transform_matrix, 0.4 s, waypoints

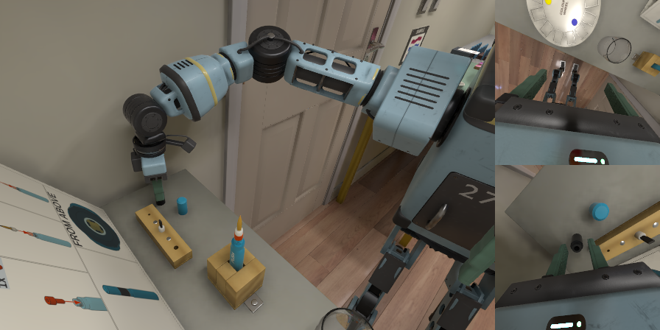R 413 -674 47, -1 1 -100, 56 83 0, 38. L 429 -52 290, 0 0 -100, 0 -100 0, 110. Base. Camera 714 -219 547, -66 -43 -62, -60 80 7
right matrix: -0.831 0.556 -0.005 0.413 0.556 0.831 0.008 -0.674 0.009 0.004 -1.000 0.047; gripper: 0.038
left matrix: 1.000 0.001 0.001 0.429 0.001 -1.000 -0.001 -0.052 0.001 0.001 -1.000 0.290; gripper: 0.110
base: 0.000 0.000 0.000

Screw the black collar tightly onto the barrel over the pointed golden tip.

right matrix: -0.831 0.556 -0.003 0.413 0.556 0.831 0.007 -0.675 0.007 0.004 -1.000 0.031
left matrix: 1.000 0.001 0.001 0.429 0.001 -1.000 -0.001 -0.052 0.001 0.001 -1.000 0.291
